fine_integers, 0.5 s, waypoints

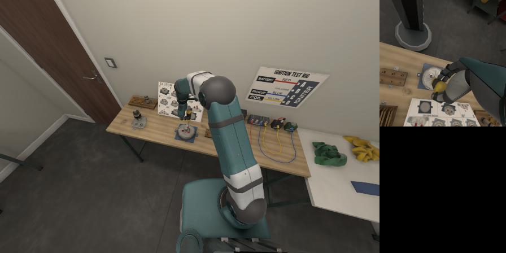R 588 194 277, 45 -40 -80, -61 52 -60, 38, tips 15 18 124, 24 69 126, 6 73 125. Base. Head 1 54. Camera 13 175 925, 59 1 -81, 2 -100 0
58751,19354,27665,-11475,25087,-8399,3808,1507,1788,12425,2423,6913,12551,629,7280,12516,0,0,0,170,9425

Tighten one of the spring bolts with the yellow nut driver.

59153,19305,27565,3212,30303,-10154,2337,1609,3303,12228,2323,6146,12377,634,6300,12231,-13,0,0,148,9413
